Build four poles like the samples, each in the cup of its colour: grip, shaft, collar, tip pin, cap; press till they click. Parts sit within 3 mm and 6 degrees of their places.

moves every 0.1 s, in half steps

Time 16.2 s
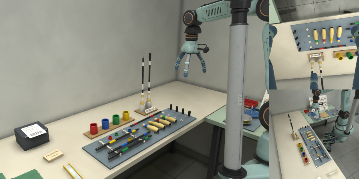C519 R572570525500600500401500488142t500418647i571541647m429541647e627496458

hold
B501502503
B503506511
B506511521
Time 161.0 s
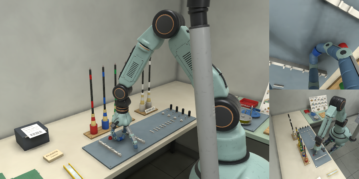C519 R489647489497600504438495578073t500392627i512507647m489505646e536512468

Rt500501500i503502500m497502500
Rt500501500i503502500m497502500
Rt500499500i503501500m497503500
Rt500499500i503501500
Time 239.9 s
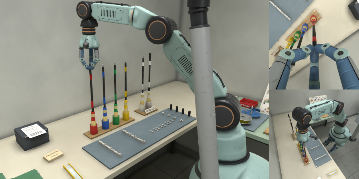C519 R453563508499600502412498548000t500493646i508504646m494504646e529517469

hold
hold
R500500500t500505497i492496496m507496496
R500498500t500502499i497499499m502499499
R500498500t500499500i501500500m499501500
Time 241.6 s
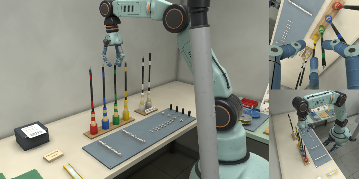C519 R484562521508600498431507572037t500473647i523513646m477513647e547506469

R590558556499512497500
R587560557501512498500
R583562559500516500500
R580564560500518500500
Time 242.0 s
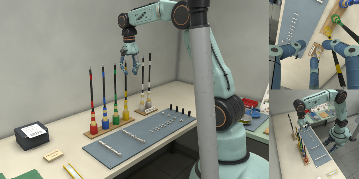C519 R503575533508600496439508579037t500473647i523513646m477513647e555503470

R583566564501520498500
R580566564503520499500
R578566563503520502500
R578566563503522502500
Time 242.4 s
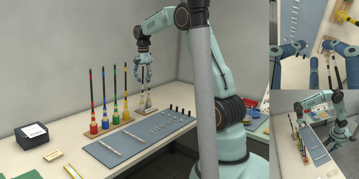C519 R521590546507600496451507587037t500473647i523513646m477513647e558505476

R580566564502522501500
R577566565502520501500
R577568565503520502500
R577568565506520502500
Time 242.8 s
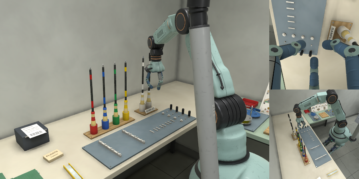C519 R538605560504600495466506594037t500473647i523513646m477513647e560510486

R577568565506518502500
R575570563503516502500
R571570558503516502500
R563566553505514503500
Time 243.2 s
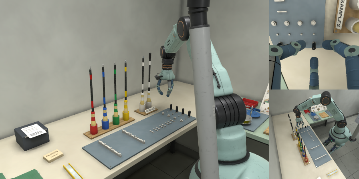C519 R555620574502600497479503598037t500473647i523513646m477513647e565518499

R553560543505510503500
R532552527503506502500
R515544513503504499500
R505524506
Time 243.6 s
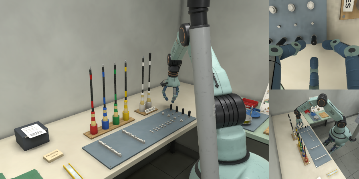C519 R563632580500600499484501599037t500473647i523513646m477513647e568524506

hold
R500498500500500500500
hold
hold
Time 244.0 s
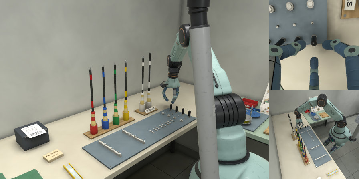C519 R563633580500600500484501599037t500473647i523513646m477513647e568525507

R498512499t500505500i496498500m504498500
R498526499t500508497i491495496m510494496
R500532500t500504500i497498500m503498500
R500532500t500509497i489493495m511493495
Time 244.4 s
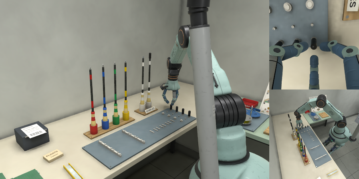C519 R563637580500600499484501599023t500479645i517510644m484510645e567527508

R500526500t500497501i503501501m498501501
R500520500t500506498i492495497m509495497
Rt500496502i505503503m494503503
R500504500
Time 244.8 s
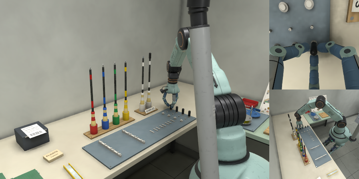C519 R563642580500600499484501599015t500482645i513507644m488507644e567529510

hold
Rm497502501
Rt500505500i497498500m504498500
Rt500505500i496498500m504498500
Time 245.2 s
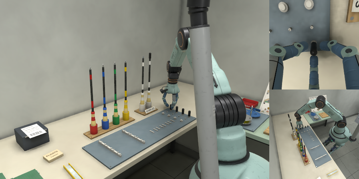C519 R563642580500600500484500599026t500479647i518510646m482510647e567529510

Rt500505500m504498500
Rt500505500i496498500m504498500
Rt500505500i496498500m504498500
Rt500505500i496498500m504498500
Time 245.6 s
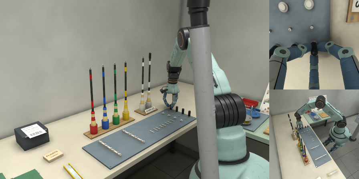C519 R563642580500600500484500599014t500486647i514508646m487508647e567529510

Rt500505500i496498500m504497500
Rt500502499i498499499m502499499
Rt500504497i494496496m507496496
Rt500507495i490494494m510494493
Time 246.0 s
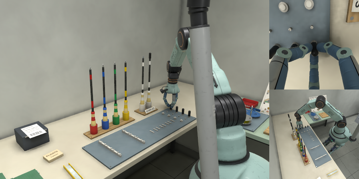C519 R563642580500600500484500599010t500488646i512507646m488507647e567529510

hold
Ri491496495m509495495
hold
hold
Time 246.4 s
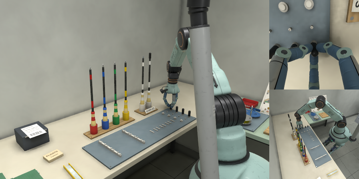C519 R563642580500600500484500599009t500488646i512507646m489506646e567529510

R501480498t500510495i487493492m513493492
R498458496t500512494i484491490m516491490
R485442490500498500500t500513494m517491490
R470432484500496500500
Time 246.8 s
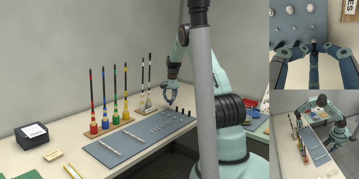C519 R561632579500600500483500599008t500489646i511506645m489506646e567525506

R454418476502492501500
R441410469502488501500
R434406465502486501500
R430404464503486502500
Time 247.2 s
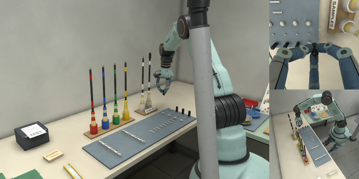C519 R548612572499600502475498597008t500489646i511506645m489506646e564515495

R428404463503484502500
R428404463503484502500
R428406463502484501500
R428408463502484501500
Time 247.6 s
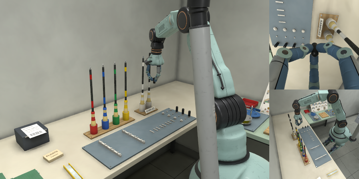C519 R532591565498600505463495593008t500489646i511506645m489506646e561508483

R427408465502482501500
R426406466502482501500
R426408466503482499500
R424410465503482499500
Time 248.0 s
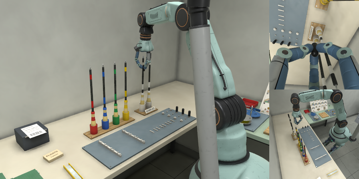C519 R515571557498600507451493587008t500489646i511506645m489506646e559505477

R423410464502482501500
R423414467502482501500
R430428472502484501500
R438442474502486501500
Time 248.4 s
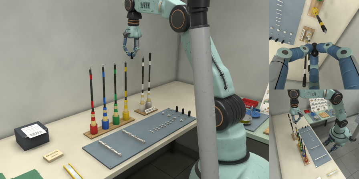C519 R500553550497600508440491580008t500489646i511506645m489506646e554507477

R450464478501488503500
R462484484501492503500
R480506491499496502500
R492520497
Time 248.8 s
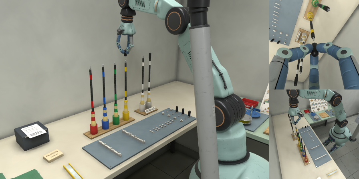C519 R492551547495600508436491577008t500489646i511506645m489506646e550509478

R500516500
hold
hold
hold
R497510501496500495500
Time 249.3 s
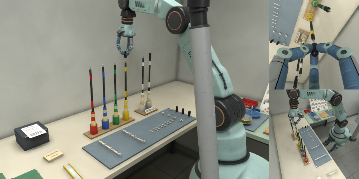C519 R493552547495600508436491577008t500489646i511506645m489506646e550508477

R497518501491500492500
R497522501492500494500
R500524500497500498500
R501522498
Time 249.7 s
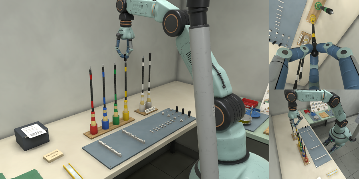C519 R492557547499600503436497577008t500489646i511506645m489506646e548511480

R500522500
R499522502
R500522500
R500516500
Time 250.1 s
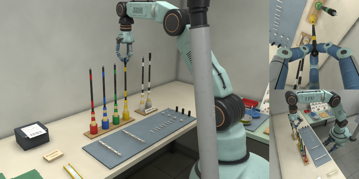C519 R492562547499600504436497577008t500489646i511506645m489506646e548510479

R500512500
R499512502
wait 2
R499506502t500506497i492496496m509496496
R499500502500500500500t500500501i499500500m501500500
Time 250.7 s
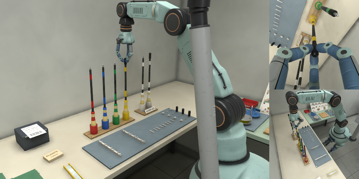C519 R492562547499600504436496577008t500489646i511507645m489507646e549510479

R499498502t500498500i502501500m498501500
R500496500t500496500i503502500m496502500
R498482499t500488500i509505500m491505500
R500464500t500485500i512507500m489506500
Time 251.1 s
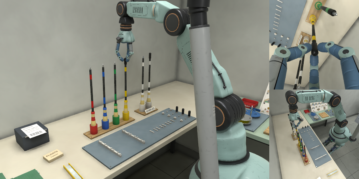C519 R492560547499600504436496577017t500484646i515509646m485509646e548510479

R507460505502506501500t500489500i508504501m492504500
R515466513503512502500
R529482525507520505500
R544502535508528506500
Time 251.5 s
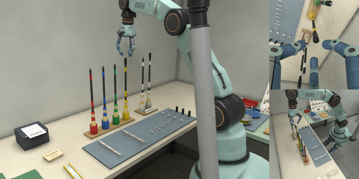C519 R496553550497600507443493582037t500474646i523513647m477513646e550510479

R563528538505530506500
R576552537502528504500
R584568533499522502500
R586580530498518499500
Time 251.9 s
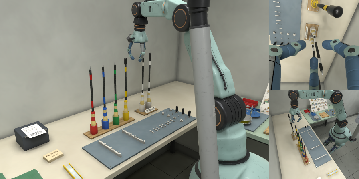C519 R511563558496599509461490592037t500474646i523513647m477513646e558505477

R584584526497516498500
R584586523497514498500
R584588523496512499500
R585588521496512499500
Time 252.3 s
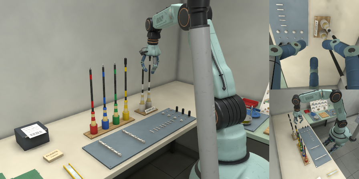C519 R530582563497600507471493595037t500474646i523513647m477513646e562505479

R583590520495512497500
R580588521495512497500
R582590522497510498500
R580590521497510498500
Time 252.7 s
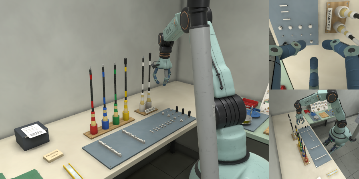C519 R548602567499600503480497598037t500474646i523513647m477513646e565508486

R581592519497510498500
R579592520497510498500
R569586516498508499500
R559578513498508499500
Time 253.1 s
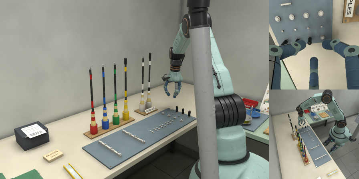C519 R565622571499600500487500599037t500474646i523513647m477513646e569515496

R539566510
R518550505501502498500
R506528502
hold
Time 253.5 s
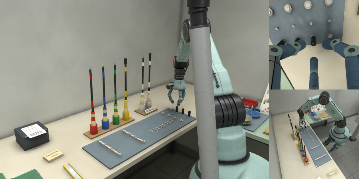C519 R571633573500600500489500599037t500474646i523513647m477513646e570519502

hold
hold
hold
R501512498t500504500i496498500m504498500
R501524498498500499500t500507498i490495496m509495497
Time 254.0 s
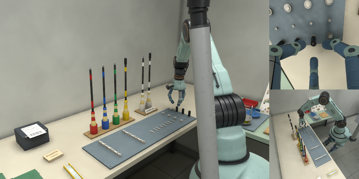C519 R571634572500600500489500599036t500474646i522513647m477513646e570520502

R500530500t500504500i497498500m503498500
R498530499t500508497i489494495m510494496
R498526499t500516493i481489489m519489489
R500520500t500502499i496498499m504498499
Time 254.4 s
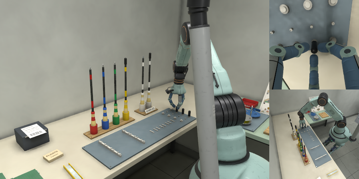C519 R571640572501600499489501599012t500484643i511506642m488506643e570523505

Rt500494503i508505504m492505504
Rt500491505i512506506m490507506
R500504500i510505504m491506504
Rt500498501i504502501m497502501
